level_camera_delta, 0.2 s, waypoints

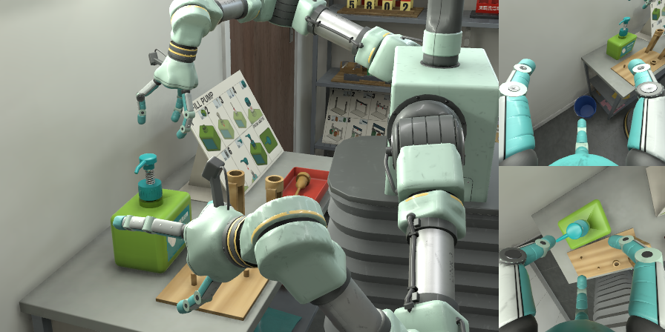R -190 482 1370, -27 96 0, 94 26 23, 90, tips 0 -53 147, 46 26 147, -46 26 146. L -104 440 761, -60 42 68, 61 -31 73, 142, tips 0 82 147, 71 -41 147, -71 -41 147. Base. Camera 813, -1 40 92, 100 1 0

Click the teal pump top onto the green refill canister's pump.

R522488498499499513501t500500500i501500500m499500500 L500500500500500500500 B500500500
